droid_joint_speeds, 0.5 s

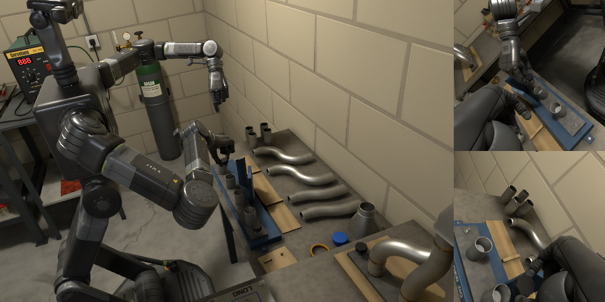R joints 51 34 -74 121 26 -69 44, 406 -21 168, 14 1 -99, 78 61 12, 14, tips 15 26 124, 15 65 125, 7 45 63, -10 43 56, -22 42 51. L joints 92 48 -94 84 126 -76 -74, 461 201 283, -1 1 -100, 26 97 1, 32, tips 15 -14 124, 15 -79 125, 7 -43 74, -10 -40 66, -22 -40 59. Torso joints 367. Base. Camera 181 -1060 876, 19 82 -53, 94 -31 -13

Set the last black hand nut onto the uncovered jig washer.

[0.08, -0.66, -0.09, -0.71, 0.24, 0.06, -0.21, 1.00, 0.000, 0.000, 0.000, 0.000, 0.000, 0.000, 0.000, 0.000, 0.000, 0.000, 0.000, 0.000, 0.000, 0.000, 0.000, 0.00, 0.00, 0.00, 0.01, 0.00, 0.00, 0.00, 0.67, 0.000, 0.000, 0.000, 0.000, 0.000, 0.000, 0.000, 0.000, 0.000, 0.000, 0.000, 0.000, 0.000, 0.000, 0.000, 0.000, 0.000, 0.000, 0.000]
